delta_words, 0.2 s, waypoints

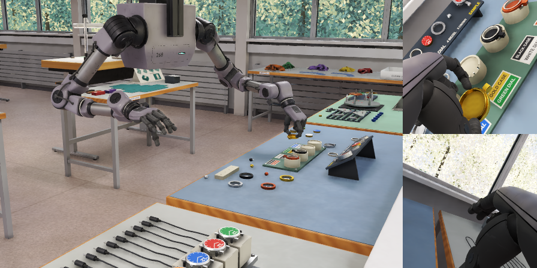R -122 373 1448, 53 78 -32, 47 -59 -66, 96, tips 15 -12 123, 26 105 124, 5 106 125, -16 106 122, -40 102 103. L 415 502 1950, 0 100 1, -56 -1 83, 28, tips 15 -18 109, 24 -76 110, 5 -45 63, -12 -42 56, -28 -39 51. Base. Camera 563, 0 24 97, 100 -1 0

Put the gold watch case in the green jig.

R right 0 L right 11 near 20 cw 18 close 15t502489497i499511496m500500500r500500500l500501501
